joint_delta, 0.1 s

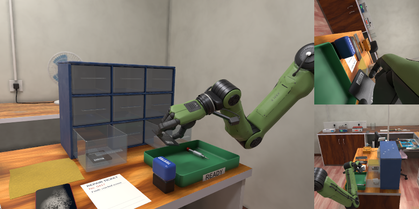R joints 16 26 119 -79 -11, 566 -344 88, 31 -54 -79, 95 16 26, 33, tips 16 14 109, 17 79 108, 6 45 64, -10 43 56. Torso joints 636. Camera 932 127 280, -57 -81 -16, -82 57 4

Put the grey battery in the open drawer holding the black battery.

R538523425598517485t501518495i502483494m500500500r500500500
